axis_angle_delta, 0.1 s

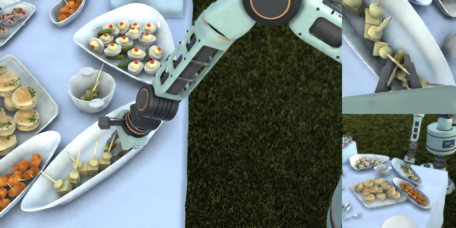R 442 -573 787, 32 -42 -85, -28 -90 33, 20. Camera 913 254 1866, -44 -55 -71, -79 61 2

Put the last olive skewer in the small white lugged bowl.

position: -0.1 0.0 0.1; rotation: -0.73 -0.60 0.32 1.6; gripper: 1.9
